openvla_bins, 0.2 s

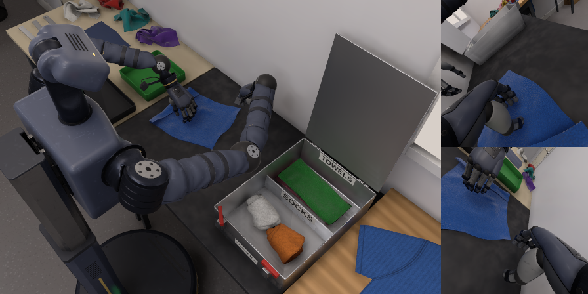R 110 -148 1581, 14 59 79, -52 -63 57, 58, tips 15 12 125, 21 83 126, 4 85 125, -12 84 121, -28 91 109. L -154 -120 1640, 2 61 79, -71 -55 44, 33, tips 15 -23 124, 21 -70 125, 4 -71 125, -12 -70 122, -28 -72 109. Base. Camera 2062, -1 -61 -79

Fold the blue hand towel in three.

125 129 128 129 124 127 104 128 132 128 128 122 128 128 122 128 128 122 128 128 121 128 144 138 115 128 120 117 80 128 128 128 128 128 128 128 128 128 128 128 128 128 128 128 128 128 128
